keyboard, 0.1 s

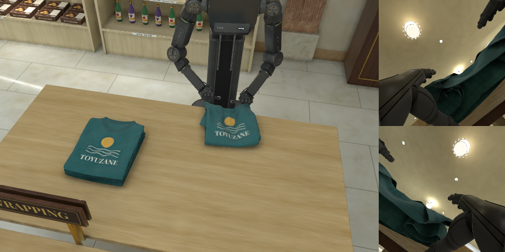R 126 1271 1411, 0 17 -98, 0 -98 -17, 81, tips 12 -3 104, 21 113 89, 3 120 94, -13 114 89, -30 101 75. L 306 1289 1389, -19 18 -97, 3 98 17, 81, tips 12 2 105, 21 -113 90, 3 -120 94, -13 -115 89, -30 -100 76. Base. Camera 2055, 1 71 70, 100 -1 0

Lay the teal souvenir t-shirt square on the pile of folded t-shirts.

R> s2 L> f1 s4
